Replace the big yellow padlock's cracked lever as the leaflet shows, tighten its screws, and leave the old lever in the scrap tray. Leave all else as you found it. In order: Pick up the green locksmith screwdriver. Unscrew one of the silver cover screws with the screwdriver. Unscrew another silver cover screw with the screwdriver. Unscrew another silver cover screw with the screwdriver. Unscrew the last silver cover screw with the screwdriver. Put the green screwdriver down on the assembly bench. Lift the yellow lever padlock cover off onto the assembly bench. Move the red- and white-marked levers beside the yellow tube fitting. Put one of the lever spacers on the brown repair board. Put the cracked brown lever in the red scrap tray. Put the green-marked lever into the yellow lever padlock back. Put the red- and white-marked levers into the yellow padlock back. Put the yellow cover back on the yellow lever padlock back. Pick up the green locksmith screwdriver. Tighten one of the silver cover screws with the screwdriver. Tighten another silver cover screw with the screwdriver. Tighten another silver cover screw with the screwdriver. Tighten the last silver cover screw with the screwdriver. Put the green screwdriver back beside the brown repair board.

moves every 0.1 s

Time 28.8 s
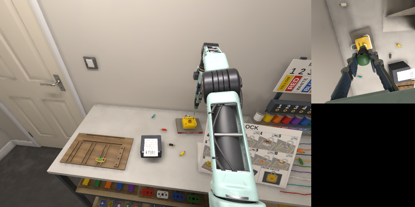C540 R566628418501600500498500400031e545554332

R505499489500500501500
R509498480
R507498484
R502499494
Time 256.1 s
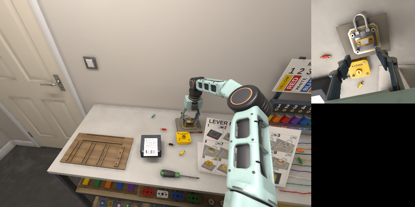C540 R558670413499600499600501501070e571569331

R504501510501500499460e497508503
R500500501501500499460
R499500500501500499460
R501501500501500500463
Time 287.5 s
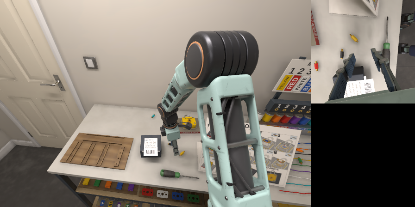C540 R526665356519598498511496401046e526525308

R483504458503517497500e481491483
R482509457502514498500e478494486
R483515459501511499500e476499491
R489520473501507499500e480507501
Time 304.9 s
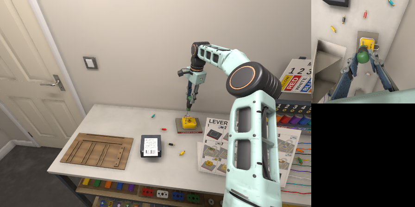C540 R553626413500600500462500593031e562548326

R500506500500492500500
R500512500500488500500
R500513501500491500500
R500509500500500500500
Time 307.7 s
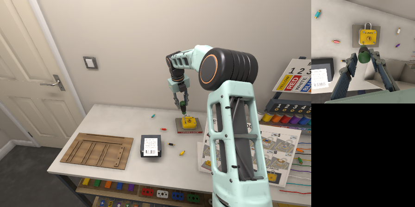C540 R541632409524597508592474530038e540537322

R501505501
R502508501
R502506501
R501502500
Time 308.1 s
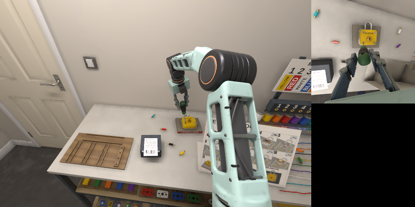C540 R542635409524597508592474530038e540538322

hold
hold
R500500500500500500462
hold
hold
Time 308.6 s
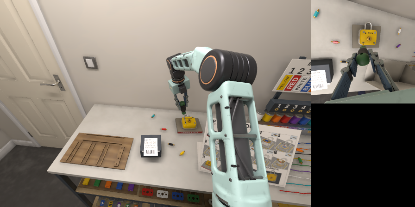C540 R542635409524597508592474530031e540538322

hold
hold
hold
R502500501499500501500
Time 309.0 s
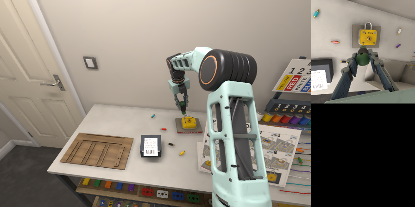C540 R542634409524597508592475530031e540538322

R511498504497501506500
R521497506496500513500
R526498507495500516500
R524500507496500515500
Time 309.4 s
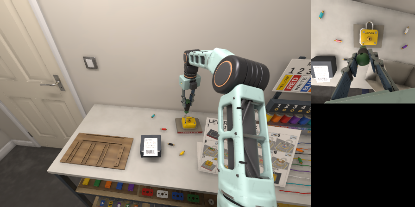C540 R550633412504600501595495530031e550543325

R514501505497500508500
hold
hold
hold
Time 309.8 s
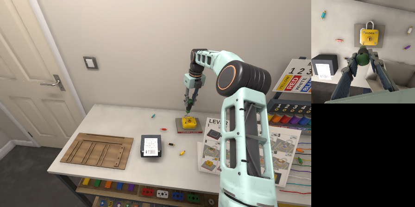C540 R553633413500600500595500530031e555547327

hold
R501502500500508500500
R500502500500518500500
R500502501500531499500
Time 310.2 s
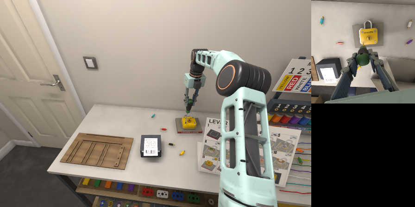C540 R553633413499600500599501512031e554546327

R500502501499542500500e495500501
R500502500500547500500
R500502500500548500500
R499502500499549499500
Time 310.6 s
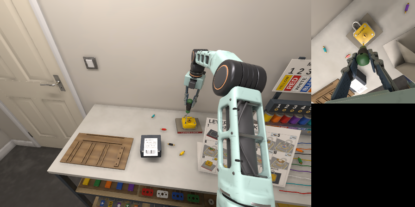C540 R553633413499600500584501445031e552546327

R499502500499548499500
R500502500500549500500
R500502500500548500500
R500502500499549500500
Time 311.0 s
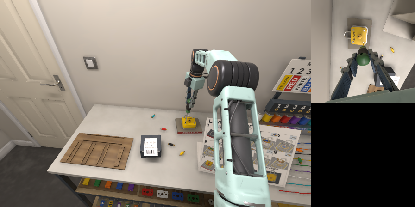C540 R553633413500600500525500403031e547545327

R499502500499548500500
R499502500500548500500
R499502500500548500500e494500500
R499502500499549500500
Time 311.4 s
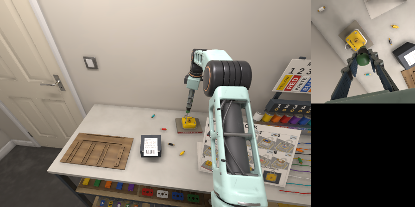C540 R553633413500600500454500411031e544545327

R499501500500544501500
R499500500
R499497501500501500500
R499488501500494500500
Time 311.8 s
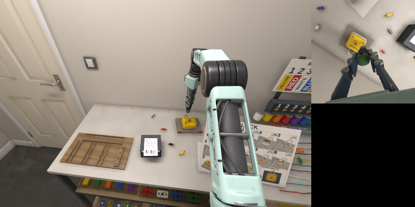C540 R553632413501600500432500426031e542545327

R500481500500492501500
R501484499500475501500
R501494500500456500500
R500500501500447500500
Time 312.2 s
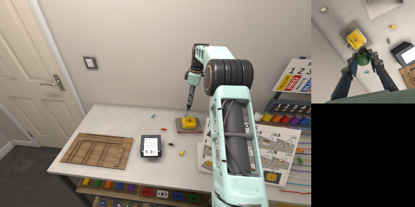C540 R553627413500600500473500404031e544544326

R500500500501444500500
R501500500501445500500
R500499500500446500500
R500500500500445500500
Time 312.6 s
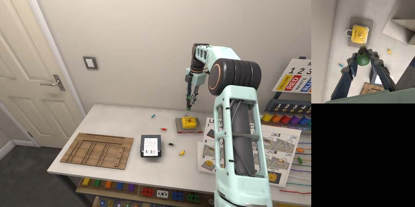C540 R553627413500600500544500410031e548544326

R500500500500444500500
R500500499500445500500
R499500500500445500500
R500500500500444500500
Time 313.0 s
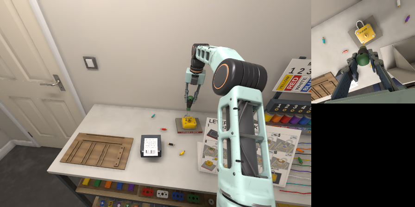C540 R553628413500600499598500482031e551545326

R500499500501444500500e512501499
R500499500501445500500
R500500499500444500500
R500500500500445500500
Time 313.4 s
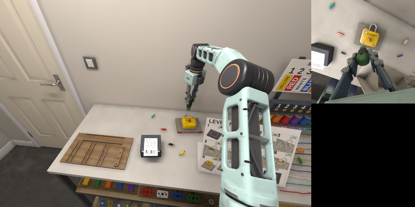C540 R553628413500600500579500562031e556546326

R500500500500445500500
R500500500500445500500
R500500500501445500500
R500500500501444500500
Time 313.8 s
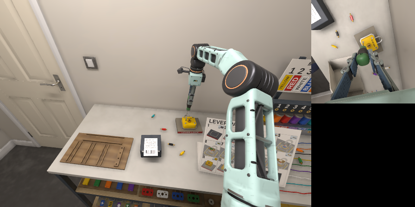C540 R553628413500600500507500600031e559547326

R500499500500445500500
R500500500500445500500
R500500500500448500500
R500500500501468500500
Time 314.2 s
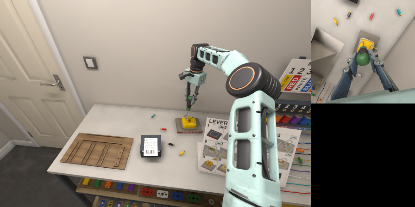C540 R553628413500600500441500581031e562549326

R500499500
R500499500500498500500
hold
hold
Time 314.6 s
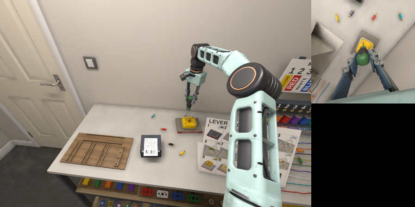C540 R553627413500600500432500574031e563549326

R500509499500493500500e506504501
R500517499500487500500
R500517500500490500500
R500510500500500500500
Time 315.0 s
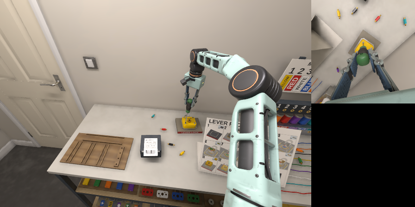C540 R553633413500600500424500565031e565551326

R499504500500522500500
R500503500500542500500
R499503501500551500500
R500503500500554500500
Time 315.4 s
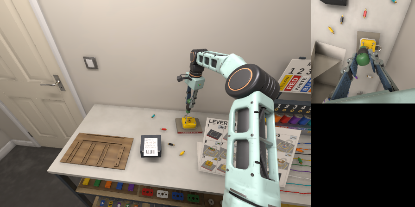C540 R553633413500600500475500597031e562550327

R499503500500554500500
R500503501500553500500
R500503501500553500500
R500503501500553500500
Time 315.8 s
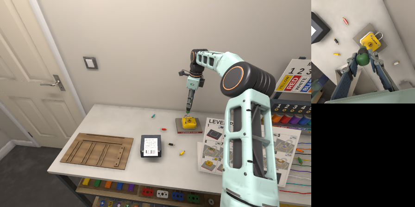C540 R553633413500600500552500586031e558548327

R500503500500554500500e494497500
R500503500500553500500
R500503500500554500500
R500503501499554500500
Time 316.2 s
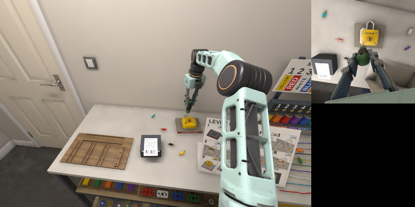C540 R553633413499600500597501522031e555547327

R499503501499553499500
R499503500500553499500
R500503499500553500500
R501503500500553500500
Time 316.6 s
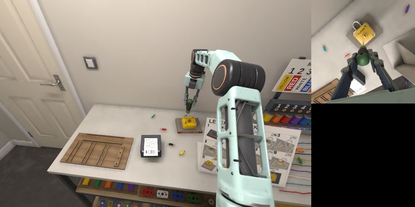C540 R553633413499600500584501446031e551546327

R500503500499554500500
R500503500499553500500
R499503500499554500500
R499503500499554500500e492500501
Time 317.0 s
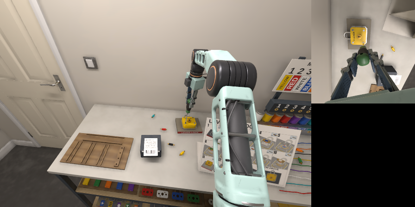C540 R553634413499600500519500402031e546545327

R499503500499554500500
R500503500500553500500
R499502500500553500500
R499502500499553500500
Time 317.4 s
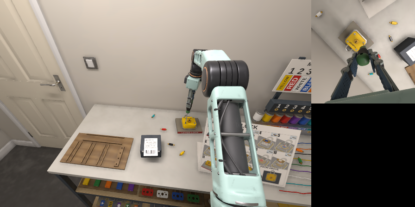C540 R553634413500600500443500418031e543545327

R499502500499554500500
R499502500500548500500
R499501500500527500500
R499498500500503500500
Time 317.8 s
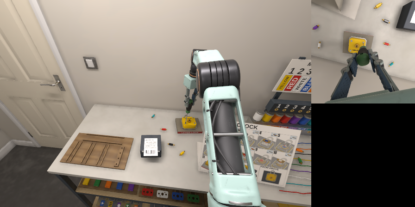C540 R553634413501600500409501458031e539546328

R500489500500495501500
R500481500500492501500
R500484500500474500500
R500495500500455500500
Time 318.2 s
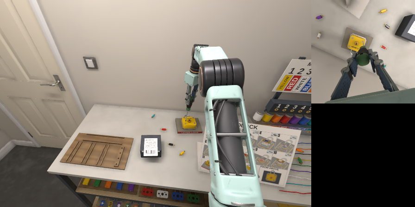C540 R553628413500600500426500433031e540544327

R500500500500446500500
R501500500501446500500
R500499500501445500500
R500499500500445500500
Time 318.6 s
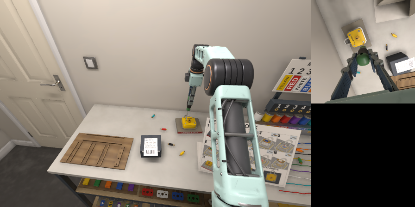C540 R553628413500600500500500400031e544544326

R500500500500445500500
R500501500500446500500e513502500
R500500500500445500500
R500499500500444500500
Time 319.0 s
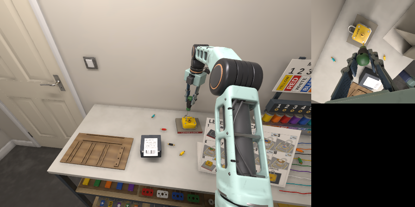C540 R553628413500600500574500432031e549544326

R500500500500445500500
R500500500500445500500
R500500500500444500500
R500499500501445500500
